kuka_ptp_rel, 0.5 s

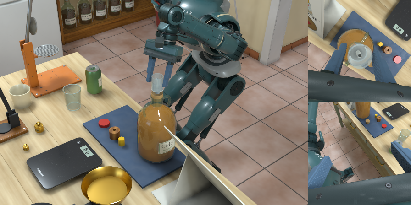R joints 114 40 -33 110 -58 92 18, 255 -86 462, 28 77 -57, 96 -24 14, 110. L joints 128 58 -95 62 -99 106 32, 509 521 317, 32 21 -92, 54 -84 -1, 47. Torso joints 274. Base. Camera 1032 1488 1054, -38 -71 -60, -89 46 1

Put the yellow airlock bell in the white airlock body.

L: PTP_REL {A1 1.58, A2 -13.20, A3 0.52, A4 -11.99, A5 -1.70, A6 4.76, A7 7.30}
L: GRIP(43.9)
